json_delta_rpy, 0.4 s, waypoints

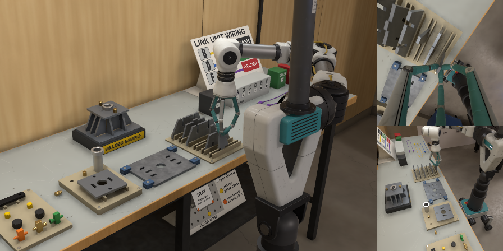R 434 -178 92, 0 0 -100, -100 -9 0, 3, tips 0 -10 199, 5 5 198, -3 5 198. Base. Camera -667 916 868, 69 -58 -44, -64 -77 2

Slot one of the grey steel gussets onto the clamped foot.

{"arm": {"position": {"x": 3.0, "y": 16.3, "z": 69.5}, "rotation": {"roll": -0.1, "pitch": 0.1, "yaw": 10.4}, "grip": 0.08, "thumb": {"thumb_x": 0.0, "thumb_y": 21.0, "thumb_z": -8.2}, "index": {"index_x": -14.0, "index_y": -16.0, "index_z": -8.0}, "middle": {"middle_x": 15.1, "middle_y": -16.9, "middle_z": -9.0}}}
